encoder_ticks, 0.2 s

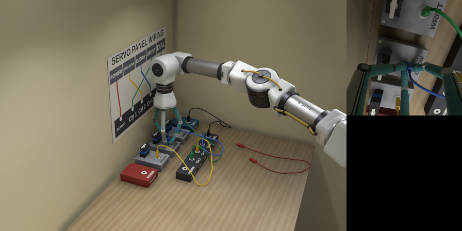R joints -61 132 54 27 -63 89 2, 702 -579 805, -4 2 -100, -89 45 4, 5, tips 0 1 196, 3 16 199, -7 5 201. Torso joints 168. Base. Camera 394 703 1587, 19 -87 -46, -98 -22 1
1350,3552,2664,2359,1328,3064,2075,5,0,1,196,3,16,199,-7,5,201,168,0,0,2048

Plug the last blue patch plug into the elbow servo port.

1350,3551,2664,2362,1327,3060,2076,18,0,-4,199,13,22,198,-15,8,199,168,0,0,2048
